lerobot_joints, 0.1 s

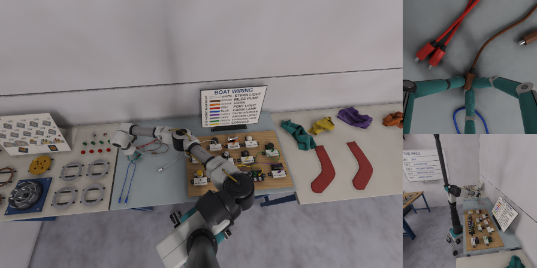R joints 68 0 -76 46 -115 84 44, 614 98 1, 0 0 -100, -100 0 0, 10, tips 0 -15 199, 8 5 198, -8 5 199. Torso joints 446. Base. Camera 34 -41 1100, 38 -27 -89, -59 -81 0
{"j1.pos": 68.1, "j2.pos": 0.3, "j3.pos": -76.1, "j4.pos": 45.6, "j5.pos": -115.5, "j6.pos": 83.6, "j7.pos": 43.7, "grip.pos": 5, "thumb_x.pos": 0.0, "thumb_y.pos": -14.6, "thumb_z.pos": 199.1, "index_x.pos": 7.7, "index_y.pos": 4.9, "index_z.pos": 198.1, "middle_x.pos": -8.3, "middle_y.pos": 5.0, "middle_z.pos": 198.6, "t1.pos": 445.9, "forward.pos": 0.0, "left.pos": 0.0, "turn_left.pos": 0.0}

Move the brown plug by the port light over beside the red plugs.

{"j1.pos": 68.2, "j2.pos": 0.3, "j3.pos": -76.1, "j4.pos": 45.7, "j5.pos": -115.5, "j6.pos": 83.6, "j7.pos": 43.7, "grip.pos": 0, "thumb_x.pos": 0.0, "thumb_y.pos": -13.6, "thumb_z.pos": 198.6, "index_x.pos": 7.7, "index_y.pos": 4.0, "index_z.pos": 198.1, "middle_x.pos": -7.8, "middle_y.pos": 3.5, "middle_z.pos": 198.1, "t1.pos": 445.9, "forward.pos": 0.0, "left.pos": 0.1, "turn_left.pos": 0.0}
